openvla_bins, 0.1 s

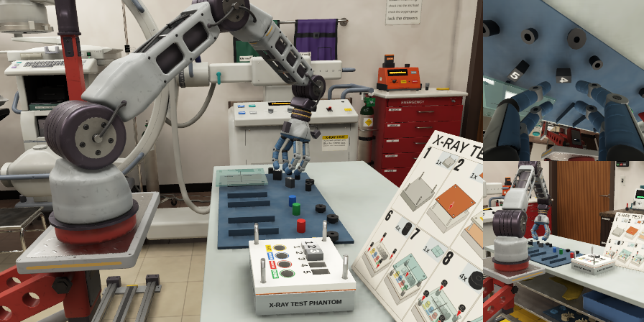R 139 21 1187, -25 97 8, 53 21 -82, 37, tips 18 -27 146, 18 27 146, -18 26 147, -18 -26 146. Base. Camera 405, -3 -96 -26

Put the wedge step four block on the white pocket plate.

128 131 129 128 130 128 75 128 128 128 128 128 128 128 128 128 128 128 128 128 128 128
